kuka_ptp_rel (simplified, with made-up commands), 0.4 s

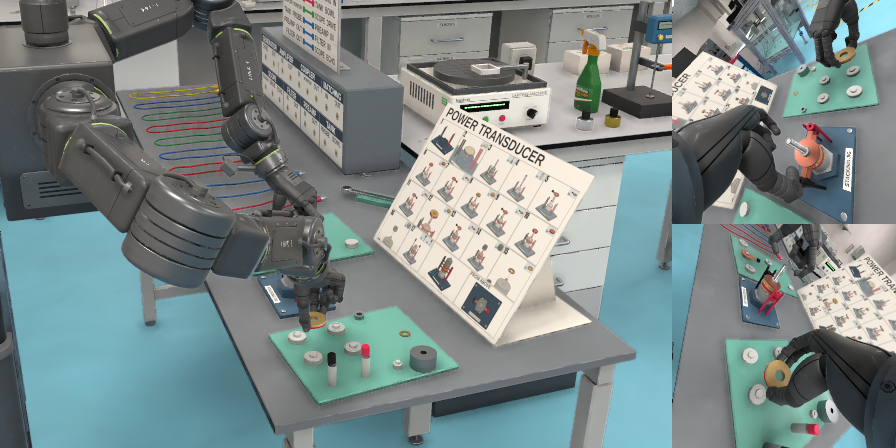R joints 88 82 -118 129 66 -30 5, 384 -241 78, 0 0 -100, 66 75 0, 34, tips 13 16 104, 20 63 105, 6 63 105, -8 34 51, -18 33 46. L joints 109 19 -131 121 35 -36 91, 426 -24 116, 1 -3 -100, -70 71 -3, 31, tips 12 -9 91, 13 -70 92, 6 -37 62, -8 -34 56, -17 -33 50. Torso joints 784. Base. Camera 9 -1325 753, 32 85 -41, 94 -35 2

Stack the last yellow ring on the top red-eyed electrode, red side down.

R: PTP_REL {A1 0.76, A2 -21.99, A3 7.96, A4 3.76, A5 -15.15, A6 -17.85, A7 40.62}
R: GRIP(19.1)
R: SET_thumb({thumb_x 0.0, thumb_y 1.0, thumb_z -0.4})
R: SET_ring({ring_x 0.1, ring_y 0.9, ring_z -2.8})
R: SET_little({little_x -0.3, little_y 1.1, little_z -2.3})
L: PTP_REL {A1 -1.91, A2 20.04, A3 -6.27, A4 3.33, A5 3.05, A6 10.69, A7 -28.49}
L: GRIP(31.1)
